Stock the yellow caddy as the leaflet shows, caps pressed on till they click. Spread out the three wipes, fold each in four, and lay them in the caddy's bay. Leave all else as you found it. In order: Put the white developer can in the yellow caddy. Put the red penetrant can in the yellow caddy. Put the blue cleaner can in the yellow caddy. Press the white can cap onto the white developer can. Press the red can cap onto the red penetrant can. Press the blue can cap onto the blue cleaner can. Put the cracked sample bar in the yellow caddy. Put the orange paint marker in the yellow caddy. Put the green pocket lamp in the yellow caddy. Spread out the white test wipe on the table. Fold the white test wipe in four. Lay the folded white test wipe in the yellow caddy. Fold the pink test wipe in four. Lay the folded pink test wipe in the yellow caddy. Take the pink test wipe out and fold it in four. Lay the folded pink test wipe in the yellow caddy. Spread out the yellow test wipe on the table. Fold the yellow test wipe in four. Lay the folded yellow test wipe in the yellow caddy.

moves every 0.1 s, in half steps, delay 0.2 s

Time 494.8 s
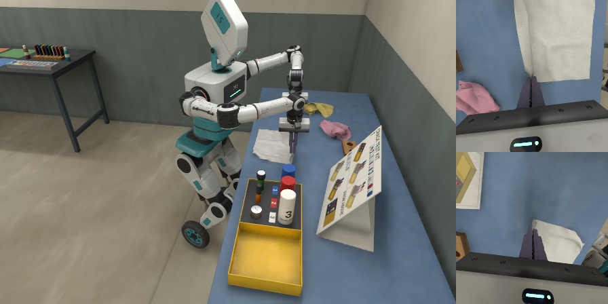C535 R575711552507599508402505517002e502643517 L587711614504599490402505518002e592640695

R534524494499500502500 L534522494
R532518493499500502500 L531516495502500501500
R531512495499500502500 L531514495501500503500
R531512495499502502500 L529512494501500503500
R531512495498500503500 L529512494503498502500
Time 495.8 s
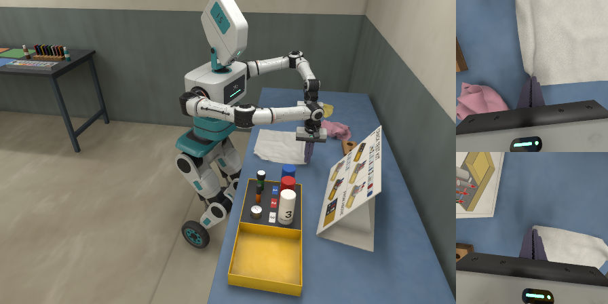C535 R593721549502600506402501518002e517650532 L604720610500600494402501518002e594645688

R508504498 L510504499
hold
R502500501
hold
hold
hold
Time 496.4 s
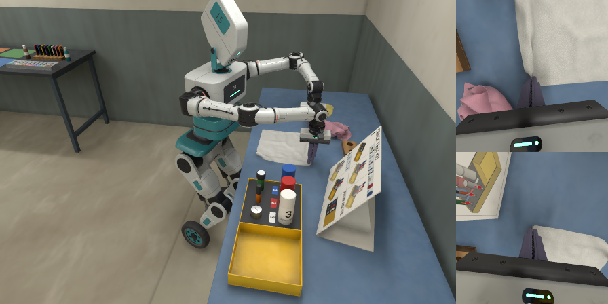C535 R595721548501600505402500518002e520651535 L606722610499600495402500517002e594646687

R495494501 L495492501
R487486502 L489484503
R479474504 L482476503502500501500
R474466505497500501500 L475468506
R470460508 L471462506502502501500
R466458510 L469458510
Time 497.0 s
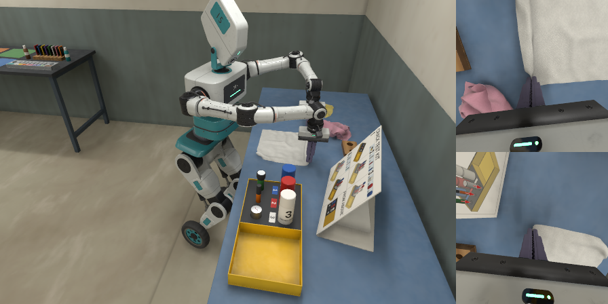C535 R592717549501600505402500518002e517648531 L603718611499600495402500517002e593644688

R463460508498502499500 L466460510501500498500
R460464509499502497500 L464464509500500496500
R457468510500500496500 L460468509500502496500
R456470512499500495500 L459470511500502496500
R456472512499502495500e461472475 L459470511500500493500
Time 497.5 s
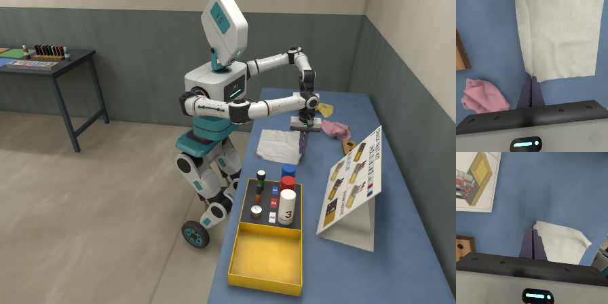C535 R583708551503600503402502519002e510642525 L595708613501600496402502518002e592639691

R456472512500502496500 L460472509500500493500e490474508
R456474512500500496500 L460476509499502495500
R457478510499500495500 L459480511500502496500
R457490510 L459490511499500497500
R457502510501502498500 L460502509499500497500
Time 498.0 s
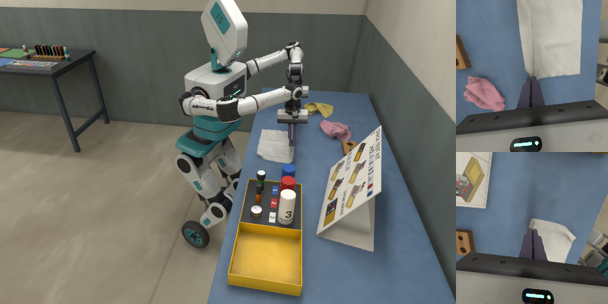C535 R570699554510600502402509519002e497635516 L583699616508600495402509520002e590633694

R459514511 L463512508
R459520511500500500500 L463518508500502500500
R459524511500500500500 L463522508500502500500
R459524511 L462524510
R460524509500502500500 L462526510
